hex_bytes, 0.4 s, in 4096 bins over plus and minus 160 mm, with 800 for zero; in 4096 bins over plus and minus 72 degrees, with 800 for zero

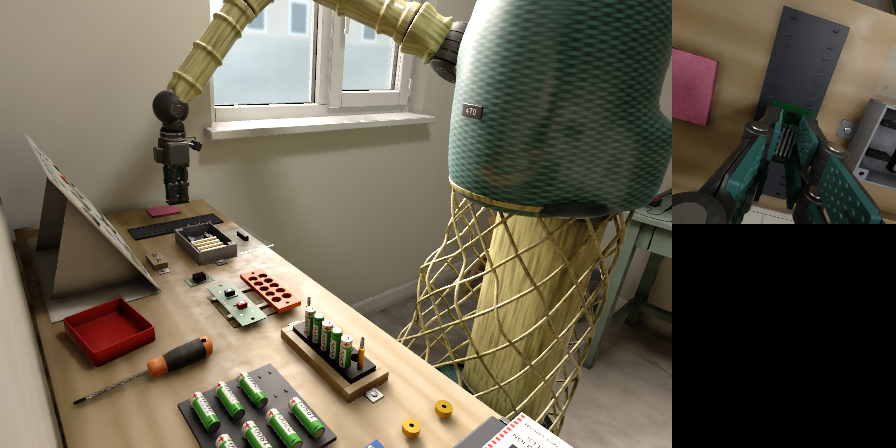R -414 388 1107, -1 100 0, 62 1 -78, 15. Base. Camera 484, 2 38 93, 100 -6 0

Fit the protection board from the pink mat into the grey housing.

82ECE381B8047FE7F9FFF800800800
